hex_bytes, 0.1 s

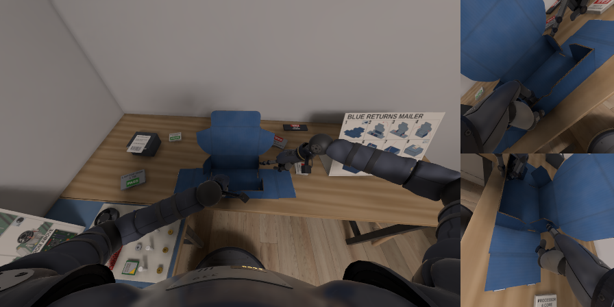R 243 599 360, 18 98 -10, -85 21 49, 0, tips 30 83 88, 29 150 89, 5 40 64, -10 38 59, -21 38 54. L -27 620 269, 0 100 -6, -19 -6 -98, 0, tips 16 -39 122, 20 -51 124, 5 -49 122, -12 -47 120, -27 -50 109. Base. Head -1 52. Camera 664, 0 79 61, 100 0 0

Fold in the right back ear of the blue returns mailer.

8678407B987D84D8BEFFF800800800800800800800800800800800800800800800800800800800800800FFF800800800800800800800800800800800800800800800800800800800800
